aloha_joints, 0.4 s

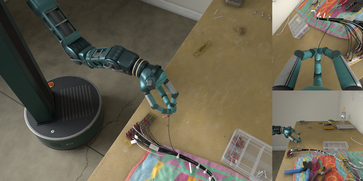R joints 56 46 81 18 -39 146, 491 -594 79, 38 -70 -61, -64 27 -72, 0, tips 0 -6 151, 6 3 150, -6 3 151. Torso joints 518. Camera 290 -931 731, 14 55 -82, 97 -24 0
[0.980, 0.797, 1.422, 0.309, -0.677, 2.548, 0.00, 0.000, -0.006, 0.151, 0.006, 0.003, 0.150, -0.006, 0.003, 0.151, 0.518]

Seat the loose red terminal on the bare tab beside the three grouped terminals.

[0.990, 0.618, 1.611, 0.447, -0.544, 2.210, 0.04, 0.000, 0.006, 0.144, -0.010, -0.006, 0.139, 0.011, -0.007, 0.139, 0.518]
